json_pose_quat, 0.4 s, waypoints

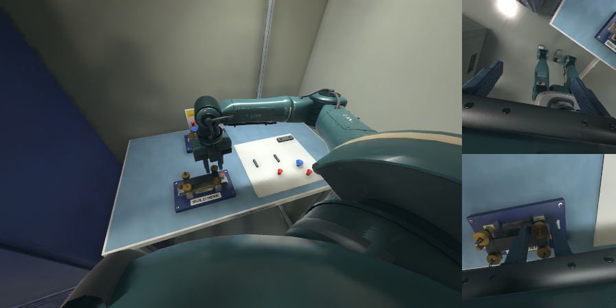R 402 -186 76, 1 0 -100, -26 -97 0, 33. L 300 217 336, 0 0 -100, 0 -100 0, 110. Base. Head -34 46. Camera 96 -46 478, 58 -40 -71, -57 -82 0
{"right": {"position": [0.402, -0.186, 0.076], "rotation": [0.001, -0.992, 0.130, -0.004], "gripper": 0.033}, "left": {"position": [0.300, 0.217, 0.336], "rotation": [0.000, 1.000, 0.001, 0.000], "gripper": 0.110}, "base": [0.000, 0.000, 0.000], "head": [-0.601, 0.795]}

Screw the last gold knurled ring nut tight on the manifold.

{"right": {"rotation": [-0.002, -0.991, -0.133, -0.002], "gripper": 0.000}, "left": {"position": [0.300, 0.217, 0.337]}, "head": [-0.599, 0.794]}
